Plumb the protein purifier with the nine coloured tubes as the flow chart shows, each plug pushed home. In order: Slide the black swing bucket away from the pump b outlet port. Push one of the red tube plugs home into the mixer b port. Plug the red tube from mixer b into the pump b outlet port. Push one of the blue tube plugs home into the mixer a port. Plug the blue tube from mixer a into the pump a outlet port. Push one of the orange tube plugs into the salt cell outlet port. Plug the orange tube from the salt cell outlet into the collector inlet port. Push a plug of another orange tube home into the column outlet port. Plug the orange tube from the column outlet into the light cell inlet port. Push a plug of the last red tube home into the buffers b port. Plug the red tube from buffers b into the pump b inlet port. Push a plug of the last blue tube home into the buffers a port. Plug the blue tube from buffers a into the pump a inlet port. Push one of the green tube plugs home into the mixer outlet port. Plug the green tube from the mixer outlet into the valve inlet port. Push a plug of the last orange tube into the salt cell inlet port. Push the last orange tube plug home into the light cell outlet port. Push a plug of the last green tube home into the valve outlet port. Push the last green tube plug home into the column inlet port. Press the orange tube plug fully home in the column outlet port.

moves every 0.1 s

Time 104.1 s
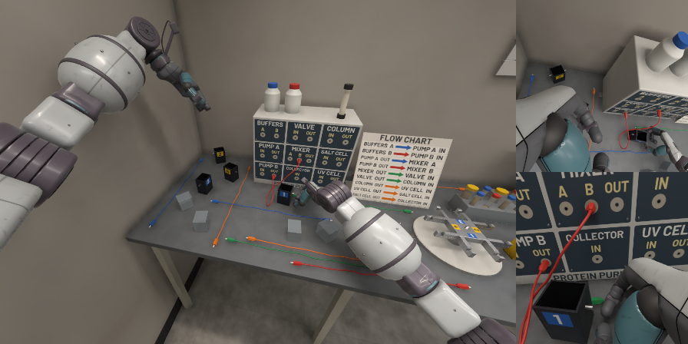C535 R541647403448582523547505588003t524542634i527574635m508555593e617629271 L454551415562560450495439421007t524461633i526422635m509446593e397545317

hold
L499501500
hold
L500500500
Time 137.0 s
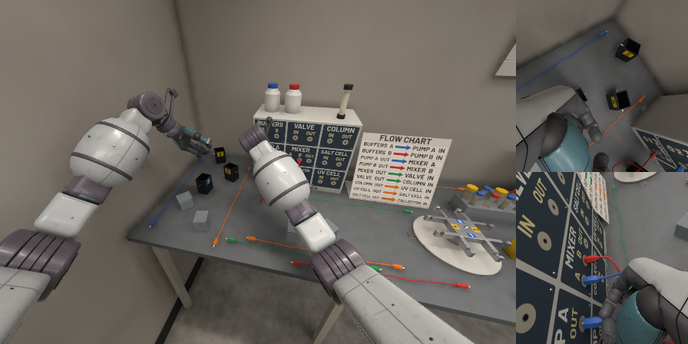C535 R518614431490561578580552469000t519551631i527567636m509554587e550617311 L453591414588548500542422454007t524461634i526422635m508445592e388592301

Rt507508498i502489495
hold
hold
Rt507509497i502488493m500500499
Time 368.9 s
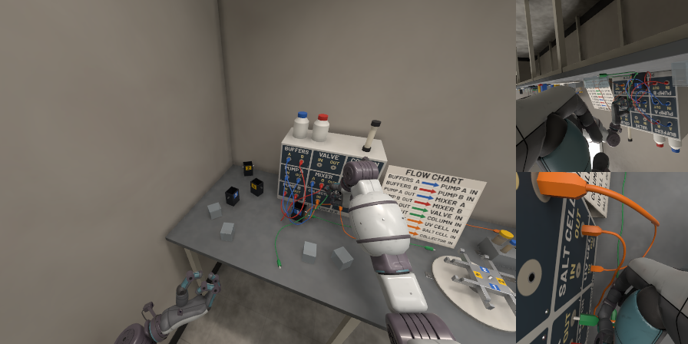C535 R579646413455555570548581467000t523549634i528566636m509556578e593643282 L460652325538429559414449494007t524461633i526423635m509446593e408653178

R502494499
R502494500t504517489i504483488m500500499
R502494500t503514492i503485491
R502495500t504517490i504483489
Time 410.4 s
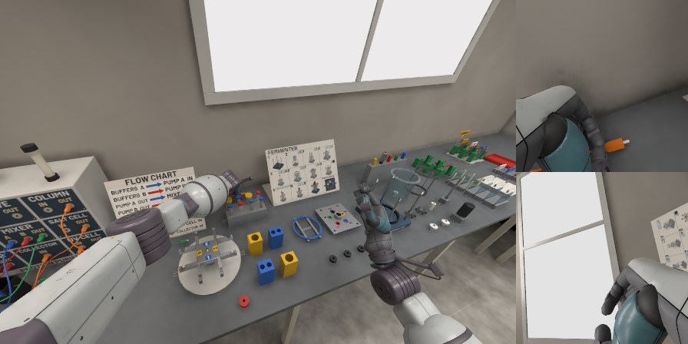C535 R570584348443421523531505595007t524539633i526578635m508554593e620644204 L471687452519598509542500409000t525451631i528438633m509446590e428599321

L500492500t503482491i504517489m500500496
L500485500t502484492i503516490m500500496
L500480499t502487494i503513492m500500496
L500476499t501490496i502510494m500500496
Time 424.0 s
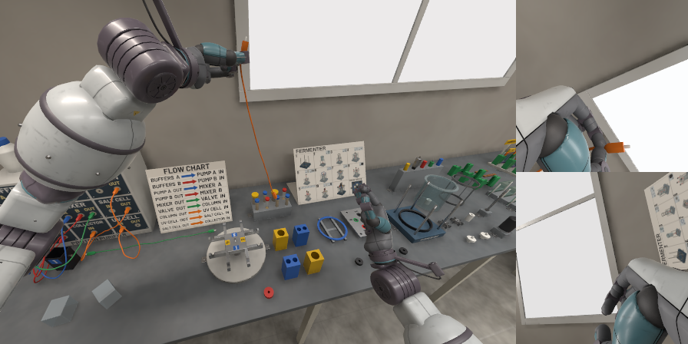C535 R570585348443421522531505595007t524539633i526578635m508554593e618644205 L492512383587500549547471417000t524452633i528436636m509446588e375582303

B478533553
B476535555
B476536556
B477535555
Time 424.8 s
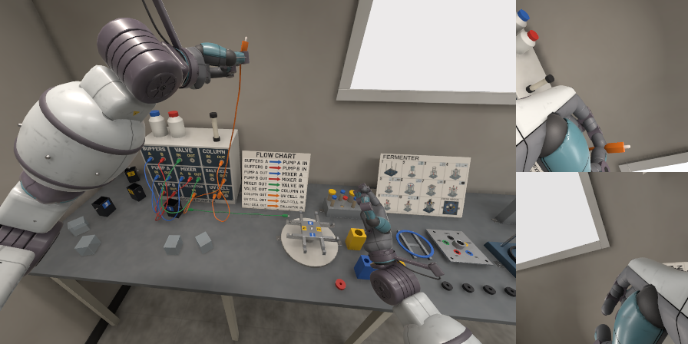C535 R570584348443421522531505595007t524539633i526578635m508554593e620644204 L492512382587500549546471416000t524452633i528436636m509446588e378582306

B488519531
B491514523
B495509514
hold
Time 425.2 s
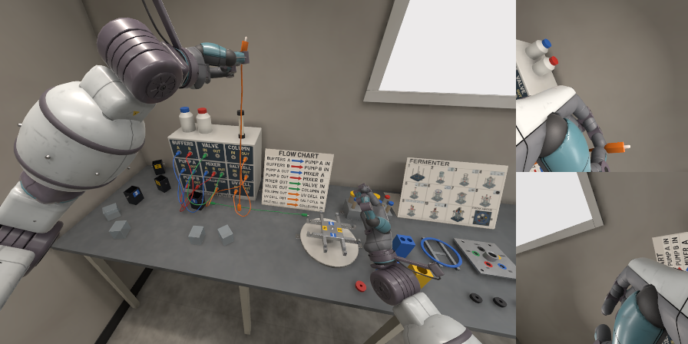C535 R570584348443421522531505595007t524539633i526578635m508554593e620644205 L492512382587500549546471416000t524452633i528436636m509446588e378582306

hold
B500500500
hold
hold
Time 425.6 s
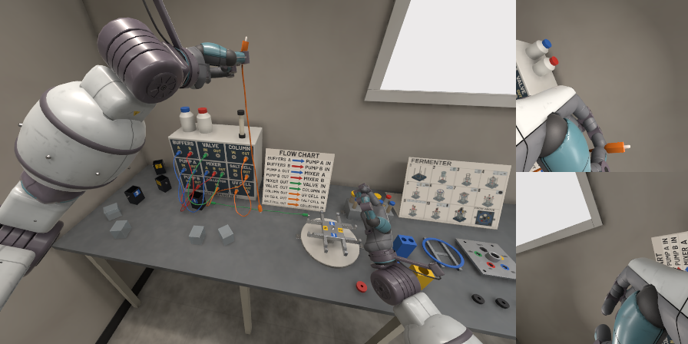C535 R570585348443421523531505595007t524539633i526578635m508554593e619644204 L492513382587500549547471417000t524452633i528436636m509446588e378582306

hold
hold
hold
hold
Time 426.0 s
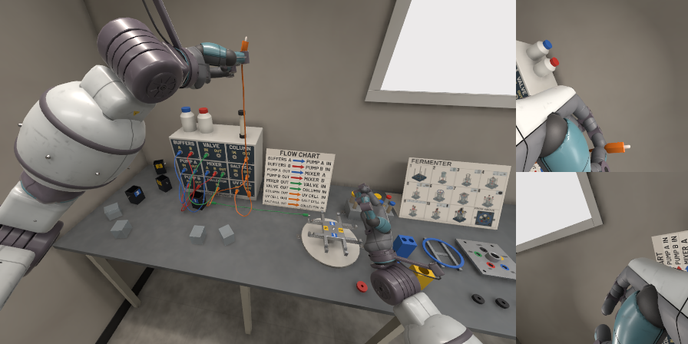C535 R570584348443421523531505595007t524539633i526578635m508554593e620644204 L492512382587500549547471417000t524452633i528436636m509446588e378582306

hold
hold
hold
hold
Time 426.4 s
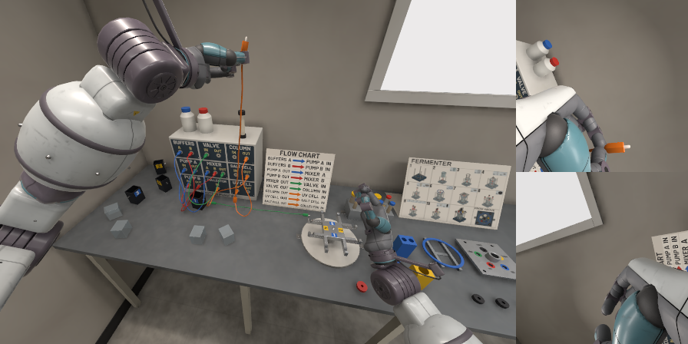C535 R570584348443421523531505595007t524539633i526578635m508554593e620644204 L492512382587500549547471417000t524452633i528436636m509446588e378582306

hold
hold
hold
hold
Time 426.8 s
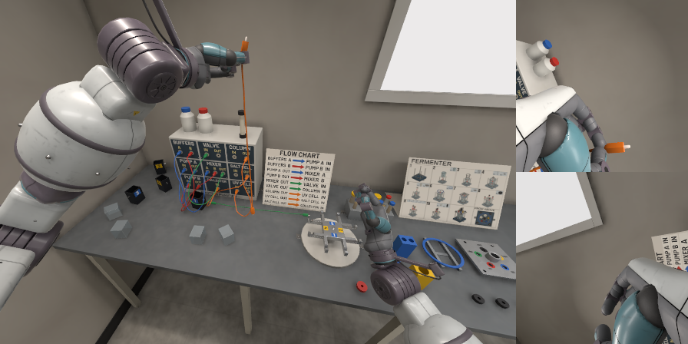C535 R570584348443421523531505595007t524539633i526578635m508554593e620644204 L492512382587500549547471417000t524452633i528436636m509446588e378582306

hold
hold
hold
hold
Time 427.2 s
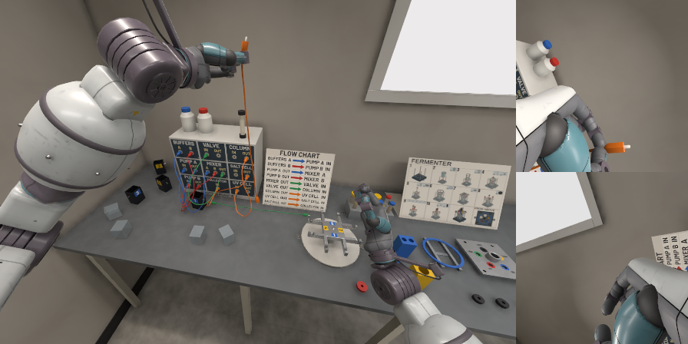C535 R570584348443421523531505595007t524539633i526578635m508554593e620644204 L492512382587500549547471417000t524452633i528436636m509446588e378582306

hold
hold
hold
hold
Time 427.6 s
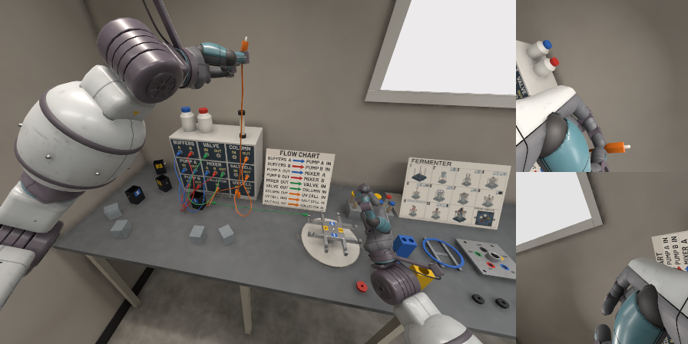C535 R570584348443421523531505595007t524539633i526578635m508554593e620644204 L492512382587500549547471417000t524452633i528436636m509446588e378582306

hold
hold
hold
hold
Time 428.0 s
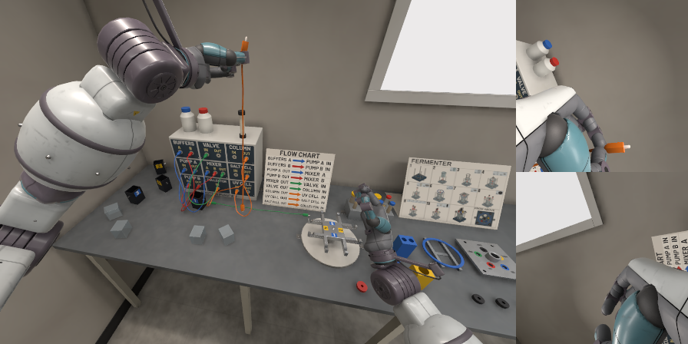C535 R570584348443421523531505595007t524539633i526578635m508554593e620644204 L492512382587500549547471417000t524452633i528436636m509446588e378582306

hold
hold
hold
hold
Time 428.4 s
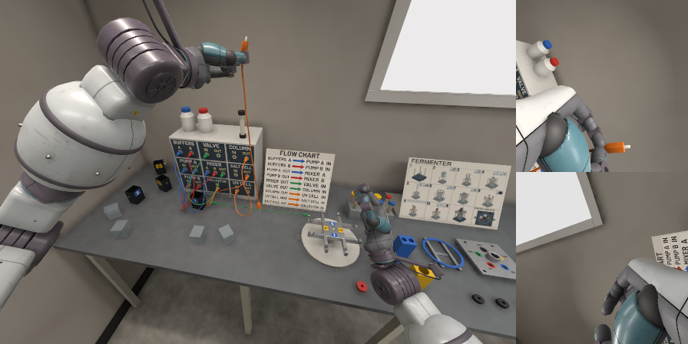C535 R570584348443421523531505595007t524539633i526578635m508554593e620644204 L492512382587500549547471417000t524452633i528436636m509446588e378582306

hold
hold
hold
hold
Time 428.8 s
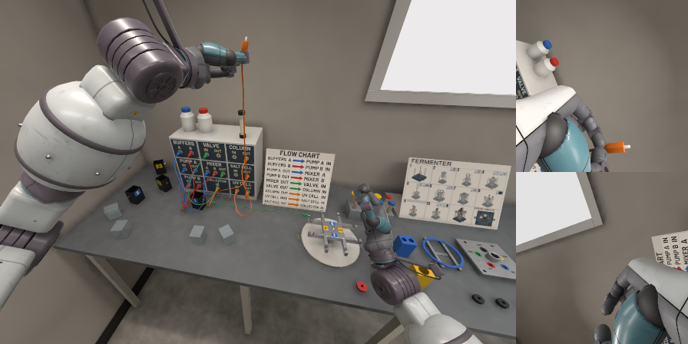C535 R570584348443421523531505595007t524539633i526578635m508554593e620644204 L492512382587500549547471417000t524452633i528436636m509446588e378582306

hold
hold
hold
hold
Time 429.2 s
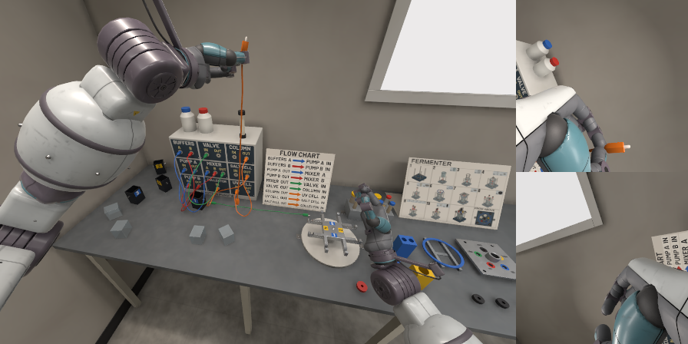C535 R570584348443421523531505595007t524539633i526578635m508554593e620644204 L492512382587500549547471417000t524452633i528436636m509446588e378582306

hold
hold
hold
hold
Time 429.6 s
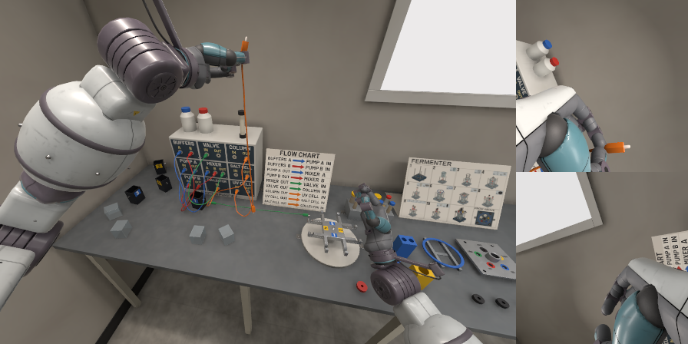C535 R570584348443421523531505595007t524539633i526578635m508554593e620644204 L492512382587500549547471417000t524452633i528436636m509446588e378582306

hold
hold
hold
hold
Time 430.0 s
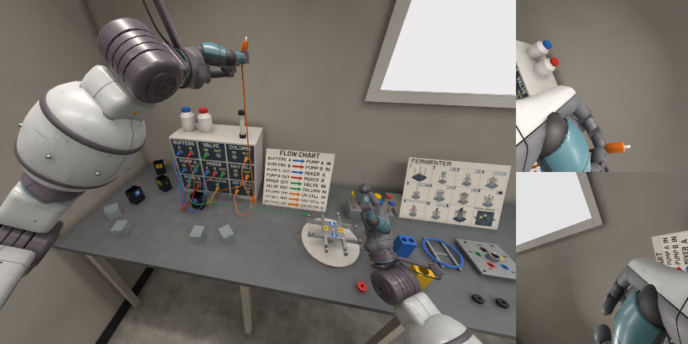C535 R570584348443421523531505595007t524539633i526578635m508554593e620644204 L492512382587500549547471417000t524452633i528436636m509446588e378582306

hold
hold
hold
hold
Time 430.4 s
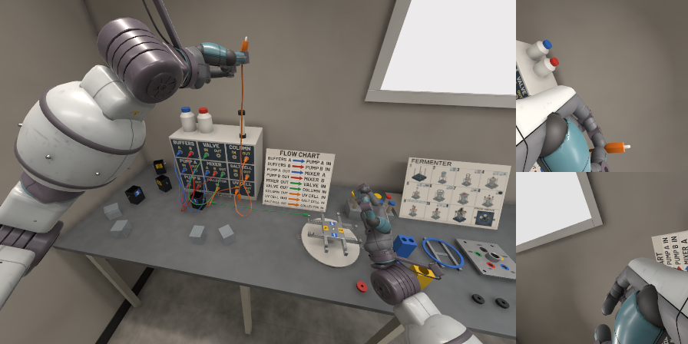C535 R570584348443421523531505595007t524539633i526578635m508554593e620644204 L492512382587500549547471417000t524452633i528436636m509446588e378582306

hold
hold
hold
hold
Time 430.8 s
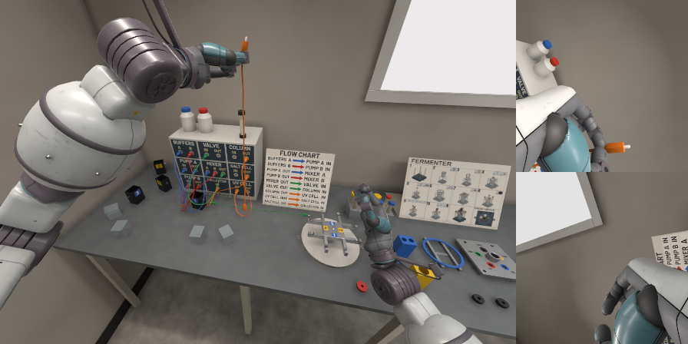C535 R570584348443421523531505595007t524539633i526578635m508554593e620644204 L492512382587500549547471417000t524452633i528436636m509446588e378582306

hold
hold
hold
hold
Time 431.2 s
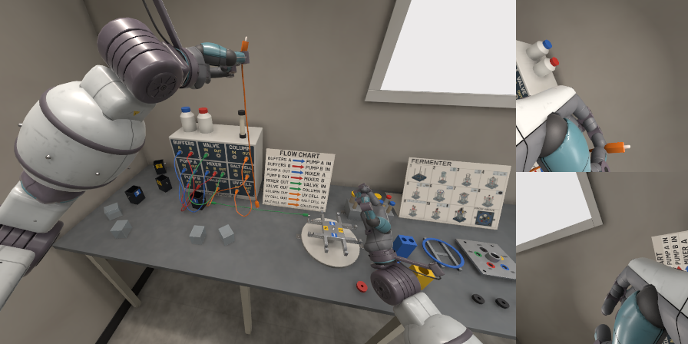C535 R570584348443421523531505595007t524539633i526578635m508554593e620644204 L492512382587500549547471417000t524452633i528436636m509446588e378582306

hold
hold
hold
hold
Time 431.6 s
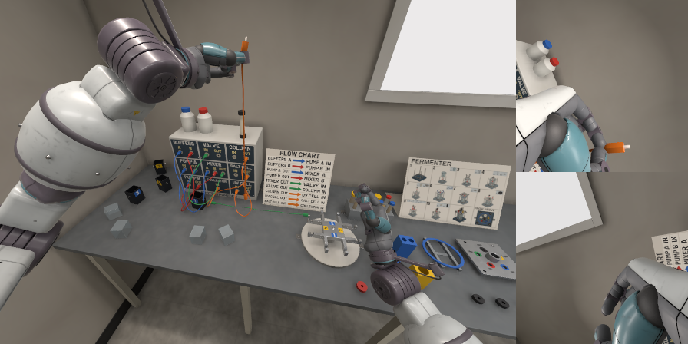C535 R570584348443421523531505595007t524539633i526578635m508554593e620644204 L492512382587500549547471417000t524452633i528436636m509446588e378582306

hold
hold
hold
hold
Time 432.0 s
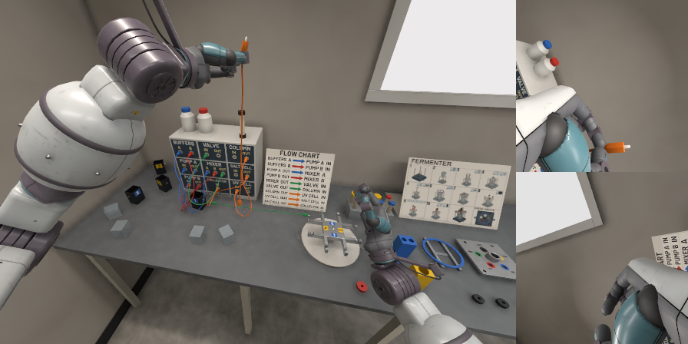C535 R570584348443421523531505595007t524539633i526578635m508554593e620644204 L492512382587500549547471417000t524452633i528436636m509446588e378582306

hold
hold
hold
hold
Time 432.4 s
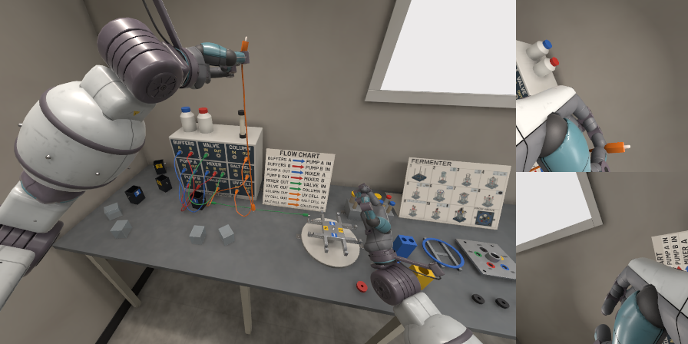C535 R570584348443421523531505595007t524539633i526578635m508554593e620644204 L492512382587500549547471417000t524452633i528436636m509446588e378582306

hold
hold
hold
hold
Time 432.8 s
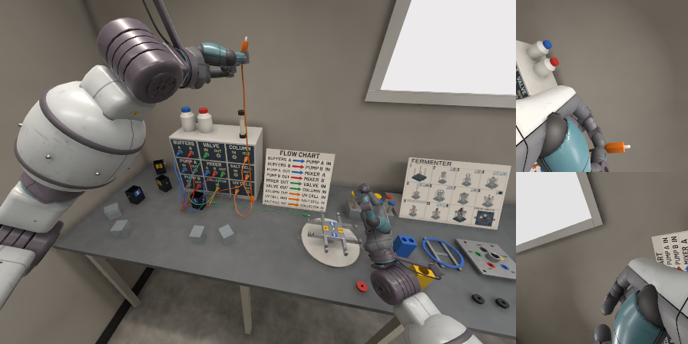C535 R570584348443421523531505595007t524539633i526578635m508554593e620644204 L492512382587500549547471417000t524452633i528436636m509446588e378582306

hold
hold
hold
hold
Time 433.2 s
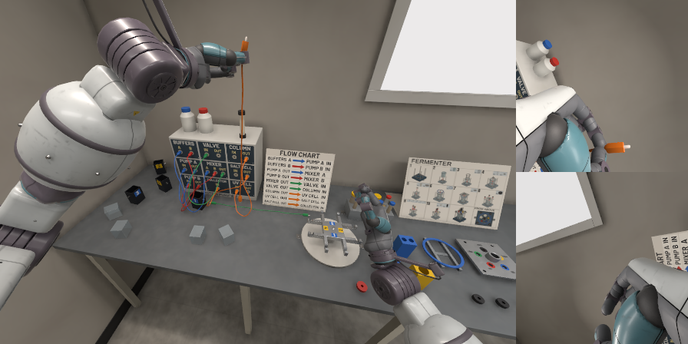C535 R570584348443421523531505595007t524539633i526578635m508554593e620644204 L492512382587500549547471417000t524452633i528436636m509446588e378582306

hold
hold
hold
hold
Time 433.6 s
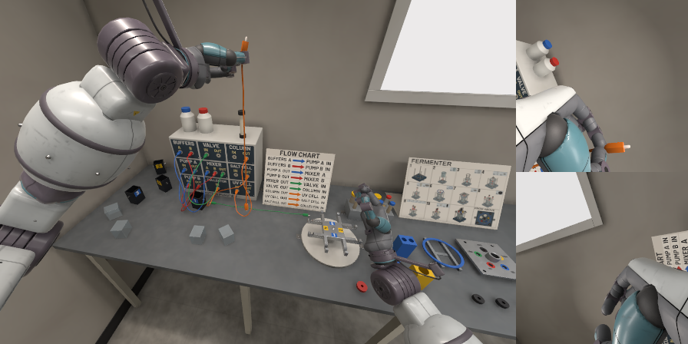C535 R570584348443421523531505595007t524539633i526578635m508554593e620644204 L492512382587500549547471417000t524452633i528436636m509446588e378582306

hold
hold
hold
hold
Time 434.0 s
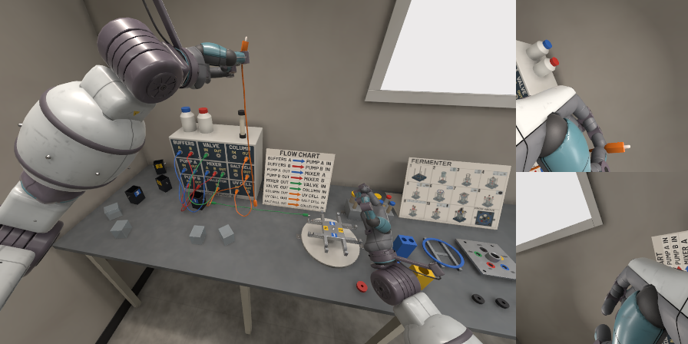C535 R570584348443421523531505595007t524539633i526578635m508554593e620644204 L492512382587500549547471417000t524452633i528436636m509446588e378582306

hold
hold
hold
hold
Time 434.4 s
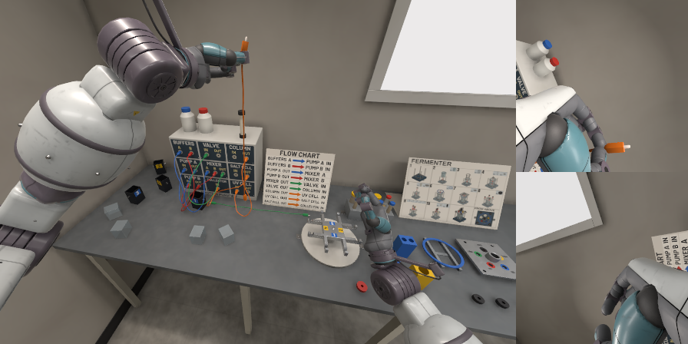C535 R570584348443421523531505595007t524539633i526578635m508554593e620644204 L492512382587500549547471417000t524452633i528436636m509446588e378582306

hold
hold
hold
hold
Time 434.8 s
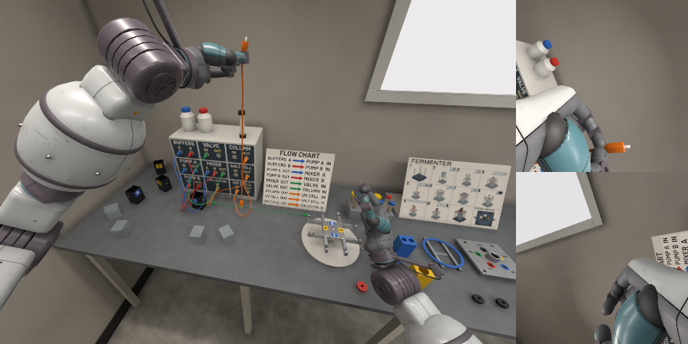C535 R570584348443421523531505595007t524539633i526578635m508554593e620644204 L492512382587500549547471417000t524452633i528436636m509446588e378582306

hold
hold
hold
hold
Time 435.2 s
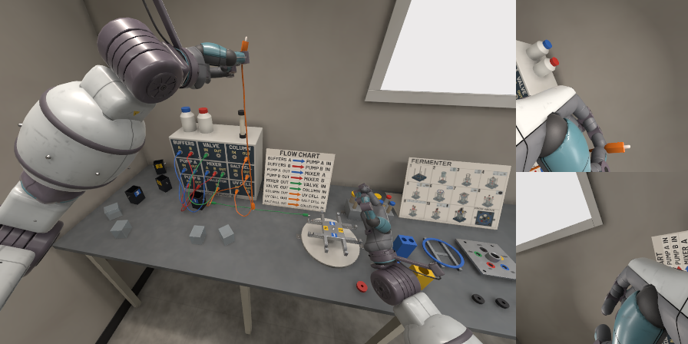C535 R570584348443421523531505595007t524539633i526578635m508554593e620644204 L492512382587500549547471417000t524452633i528436636m509446588e378582306

hold
hold
L502516494493497502500
L503533487487494503500
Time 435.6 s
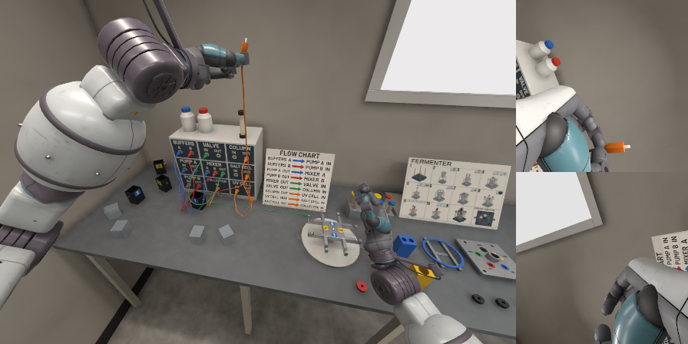C535 R570584348443421523531505595007t524539633i526578635m508554593e620644204 L492515382587503550548468418000t524452633i528436636m509446588e378582306

L505544483485493504500
L506548484485493505500
L506551486486494505500
L506552490487494505500
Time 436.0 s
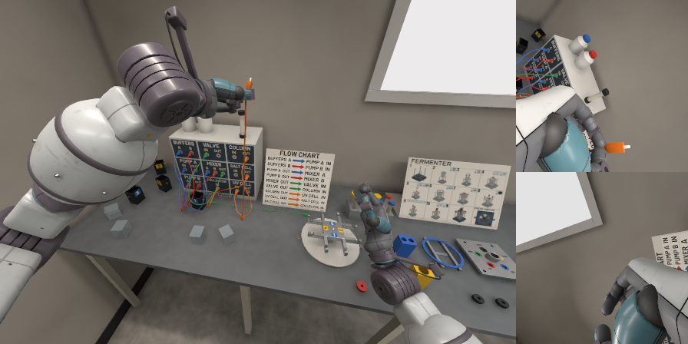C535 R570584348443421522531505595007t524539633i526578635m508554593e620644204 L494532376581516556557456430000t524452633i528436636m509446588e380584307

L506553495488494505500m500500501
L508552499489494506500
L509552504489495506500
L509552508489495505500
